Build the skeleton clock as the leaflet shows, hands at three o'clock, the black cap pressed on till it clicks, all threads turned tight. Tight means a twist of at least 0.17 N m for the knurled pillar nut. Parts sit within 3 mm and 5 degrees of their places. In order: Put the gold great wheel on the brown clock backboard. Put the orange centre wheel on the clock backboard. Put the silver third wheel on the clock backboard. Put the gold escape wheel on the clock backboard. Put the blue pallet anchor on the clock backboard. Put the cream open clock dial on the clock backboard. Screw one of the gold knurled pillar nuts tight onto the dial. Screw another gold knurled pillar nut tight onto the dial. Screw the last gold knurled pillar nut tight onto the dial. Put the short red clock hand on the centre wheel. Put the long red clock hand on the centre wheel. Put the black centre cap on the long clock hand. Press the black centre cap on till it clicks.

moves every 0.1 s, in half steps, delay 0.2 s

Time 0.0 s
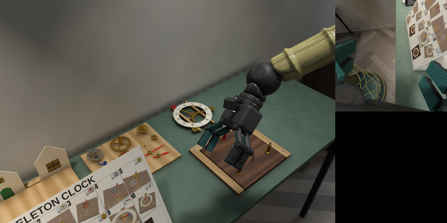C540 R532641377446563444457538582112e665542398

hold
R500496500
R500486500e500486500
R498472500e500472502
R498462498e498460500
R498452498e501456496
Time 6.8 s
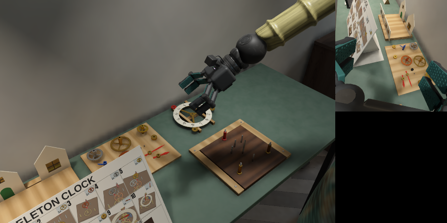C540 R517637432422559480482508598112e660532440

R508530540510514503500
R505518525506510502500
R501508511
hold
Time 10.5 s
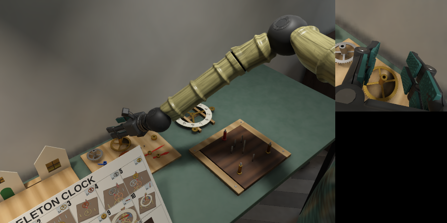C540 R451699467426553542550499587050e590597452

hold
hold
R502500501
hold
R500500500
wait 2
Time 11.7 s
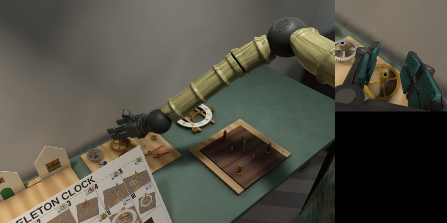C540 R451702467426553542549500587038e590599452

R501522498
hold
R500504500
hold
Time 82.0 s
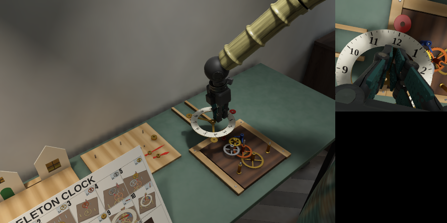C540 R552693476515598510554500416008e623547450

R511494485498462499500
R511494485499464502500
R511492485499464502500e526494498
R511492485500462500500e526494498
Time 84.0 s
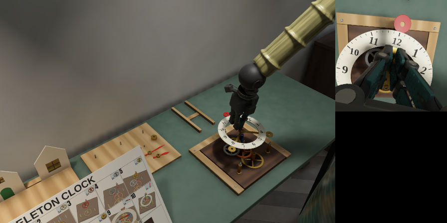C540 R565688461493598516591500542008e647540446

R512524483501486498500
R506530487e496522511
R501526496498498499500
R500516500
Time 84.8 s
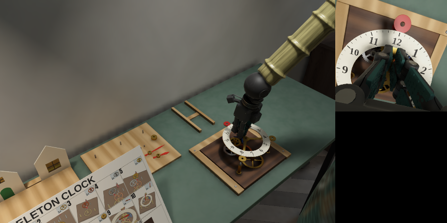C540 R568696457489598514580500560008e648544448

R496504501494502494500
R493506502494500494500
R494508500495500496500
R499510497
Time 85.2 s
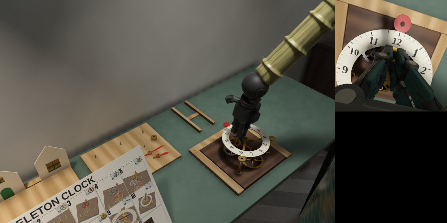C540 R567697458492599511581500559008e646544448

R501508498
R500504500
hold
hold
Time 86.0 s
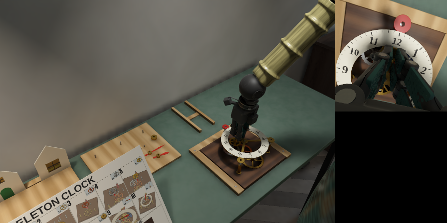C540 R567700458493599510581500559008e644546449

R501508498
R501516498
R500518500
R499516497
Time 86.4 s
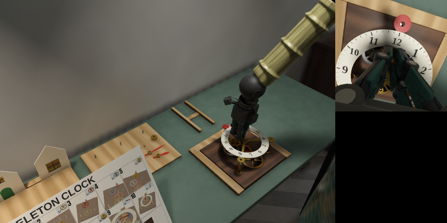C540 R567700458493599509581500559008e644545449

R499514497
R501516498e496516505
R501518498e498518506
R501510498
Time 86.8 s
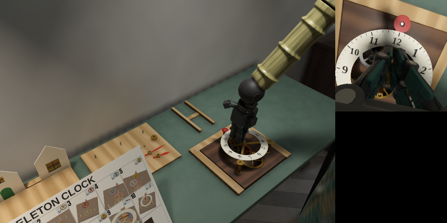C540 R567704458493599509580500559008e641548450

R501504498500500500492
R499502497
hold
hold
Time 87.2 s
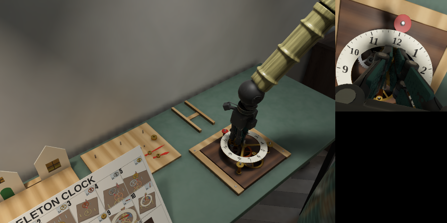C540 R567706458493599509580500559008e641550451

hold
R500504500500500500510
R500502500500500500505
hold
R500504500
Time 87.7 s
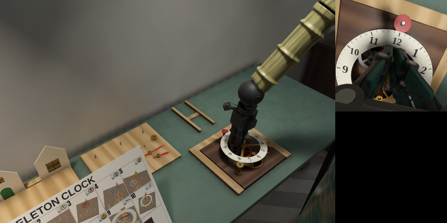C540 R567706458493599509580500560008e641550451

R500502500
R500498500
R500486500
R500468500
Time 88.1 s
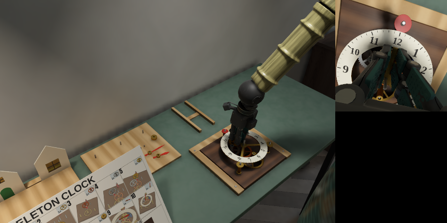C540 R567705457493599509580500560013e641550451

R494446500498500499537e519468485
R481428500498502499500e518460483
R456440507499502497500e487470489
R424476513497502497500e444496503
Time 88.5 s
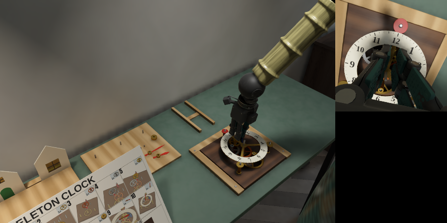C540 R566699458493599509580500559013e643545449

R404504517e420520512
R398512522497502497500e416526513
R401512520e417532511
R401512519498502499500
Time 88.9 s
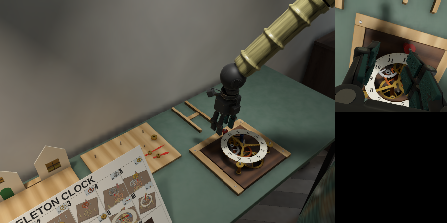C540 R552692460495600507581500558050e634543449

R402512517498502499500
R399512520
R399514520498500499500
R401512520498502499500e426550501
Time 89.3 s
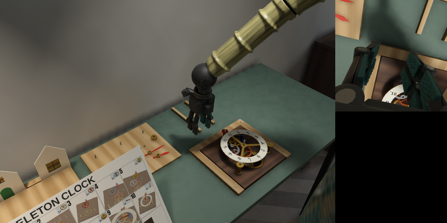C540 R530695465497600505582500557050e616551451

R401512519498502499500e427548497
R401512519e425546492
R403514519500502500500e425552491
R408514519501502498500
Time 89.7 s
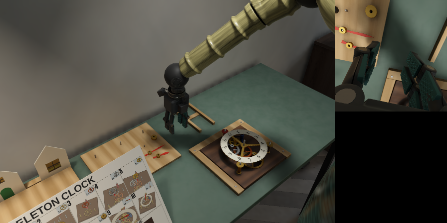C540 R505698469498600502583500556050e599561450

R426522514498502499500
R453536510
R475542507500502500500
R491536503
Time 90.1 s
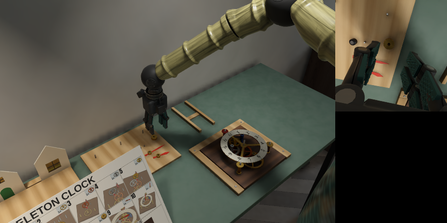C540 R488701472500600500584500555050e583572448

R500524500500500500500
hold
hold
R500500500
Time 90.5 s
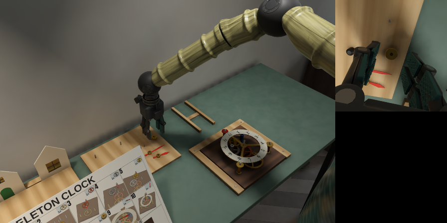C540 R485709473500600500584500554050e579579447

hold
R500506500500500500487
R500516500
R500526500
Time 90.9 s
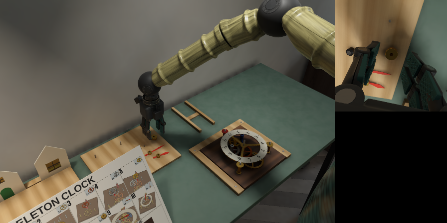C540 R485709473500600500584500554050e579579447

R499528502
R499524502
R500520500502500501500
R501514498
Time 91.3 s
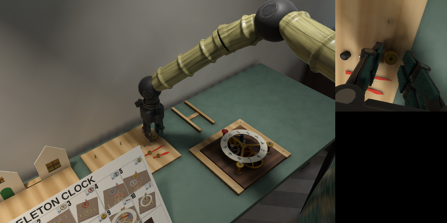C540 R485714473500600500584500554037e577583447

R500506500
hold
hold
R500498500500500500477
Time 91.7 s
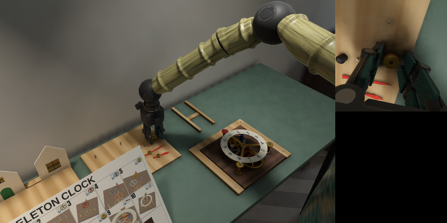C540 R485717474500600500584500554037e576585446

hold
hold
hold
R501500498
R501500498500500500493
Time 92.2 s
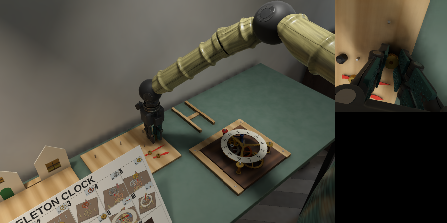C540 R485717473500600500584500554020e576585446

R500500500500500500504
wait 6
R500502500
Re501508503
hold
hold
R500484500
R502464501
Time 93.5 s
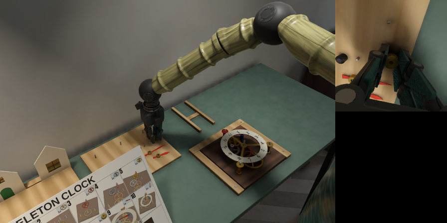C540 R485717474500600500584500554020e577585447

R513438500500498500500
R531428495500496500500
R558440496498494499500e562442516
R586464494e577454521
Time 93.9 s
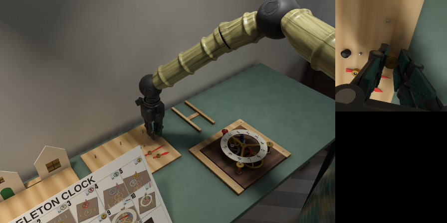C540 R486710474500600501584500555020e579579447

R600478497498496499500e586456519
R602480495500494500500e586456515
R601480493498494499500e586462513
R601480493499496497500e585464509
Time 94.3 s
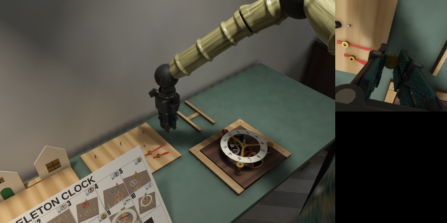C540 R503701473499600501582500558020e595567451

R601482495499496497500e587466505
R602482495499496497500e587470503
R601482495498494499500
R601482495
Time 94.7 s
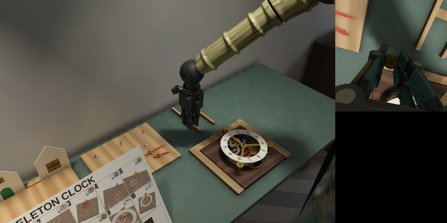C540 R525696472500600501579500561020e614558453

R596484495501496498500
R586488494501496498500
R564510496499496497500e558502498
R541530496498496499500
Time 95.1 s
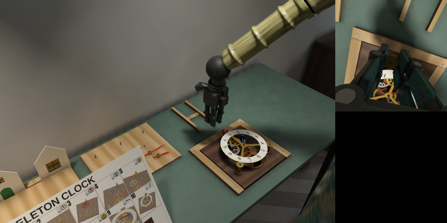C540 R547692471499600500577500564020e633552452

R519536500500496500500
R504528501
R498514499501498498500
hold
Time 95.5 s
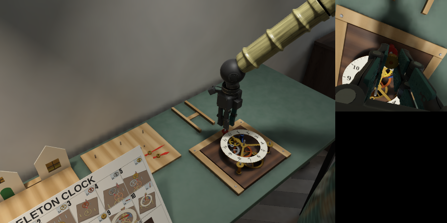C540 R557697471500600500575500566020e641554452

R499500497
hold
R500500500
hold
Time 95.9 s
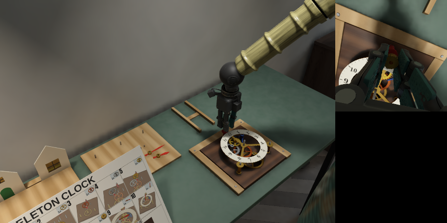C540 R557699470500600500574500567020e640555453

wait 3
R498498499
hold
R499498497
hold
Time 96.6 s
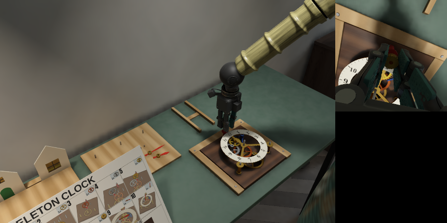C540 R557699471500600500574500567020e640555453

hold
R500502500499496502500
R501506498499492502500
R501508498500486500500
R501508498500480500500
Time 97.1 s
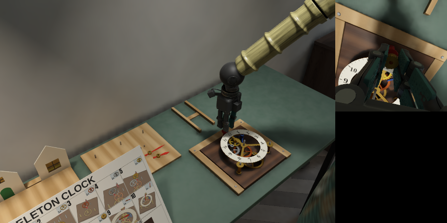C540 R557700470500600500573500568020e640555453

R498508499500472500500
R498506499500466500500
R499506497500464500500e511512504
R501506498502466501500
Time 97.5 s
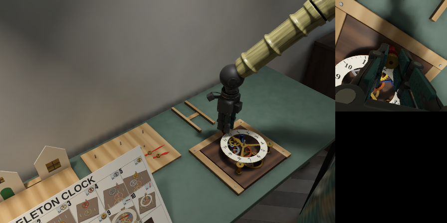C540 R557702470500600500560500580020e640557453

R500510500500480500500
R501510498500500500500
R501506498500542500500
R501506498500582500500e484494499
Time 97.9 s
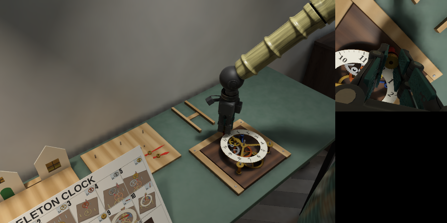C540 R557703470500600500544500590020e641559454

R501506498498600499500
R501506498498604499500
R501506498500606500500e472482495
R501506498500606500500
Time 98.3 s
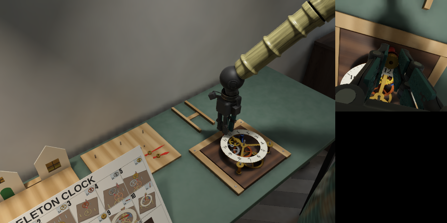C540 R557703470499600500586501551020e639557454

R501506498498606499500
R500506500499608497500e460478493
R500506500499610497500
R500506500500610500500e455474490
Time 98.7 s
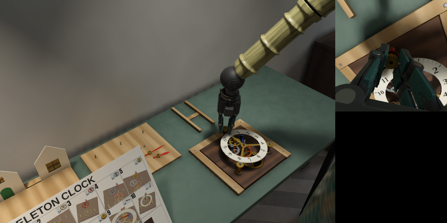C540 R557703470499600500597501474020e632552452

R502506501501608498500
R502506501499610497500
R502506501499610497500e440472483
R502506501501610498500
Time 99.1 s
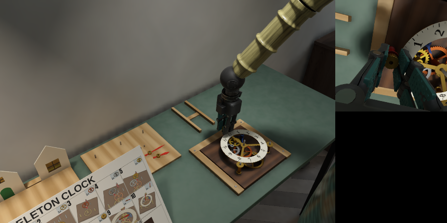C540 R557703470499600500547500412020e623546450

R502506501501610498500
R502506501499610497500e434478477
R502504501499610497500
R504504501499610497500
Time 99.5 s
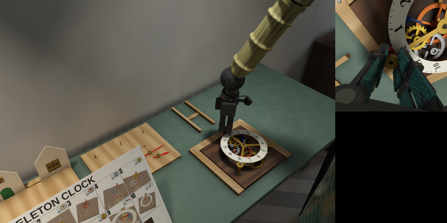C540 R557703470499600500468499405020e610539445

R504504501501610498500e437484475
R504504501501610498500
R504504501499610497500
R503504503499610497500
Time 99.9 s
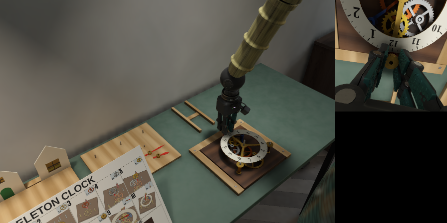C540 R557703470499600500409499459020e597535440

R503504503501610498500
R503504503501610498500
R503504503501610498500
R505504504499608497500e450504478
